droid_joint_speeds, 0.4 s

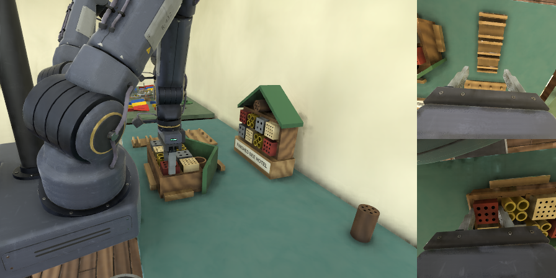R joints -35 46 4 125 -41 29 87, 292 -5 867, 0 0 -100, 18 98 0, 50. L joints 37 26 18 100 -33 53 -11, 426 393 938, 0 0 -100, 17 99 0, 80. Torso joints 542. Base. Camera 41 -607 1201, 51 79 -35, 85 -53 4

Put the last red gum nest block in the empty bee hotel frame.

[0.00, 0.01, 0.00, 0.00, -0.01, -0.01, 0.00, 0.41, 0.00, 0.00, 0.00, 0.00, 0.00, 0.00, 0.00, 0.27, 0.000, 0.000, 0.000, 0.000]
